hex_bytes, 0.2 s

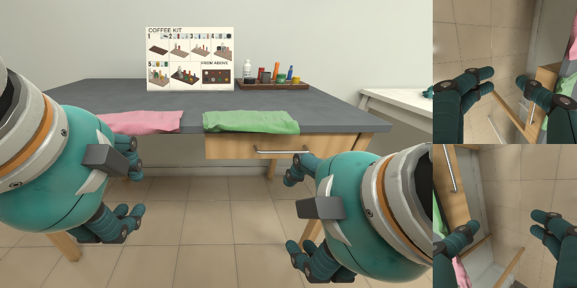R 111 202 150, -1 81 58, 1 58 -81, 69, tips 0 -44 146, 12 43 147, -12 43 147. L -113 173 160, -1 84 54, 0 -54 84, 29, tips 0 24 145, 12 -22 147, -12 -23 146. Base. Head 0 32. Camera 1061, 0 52 85, 100 0 0

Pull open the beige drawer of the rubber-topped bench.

800800800800800800731800800800800800800800800800800800800800800800C4E8008008008008008008008008007CB7067FE800800
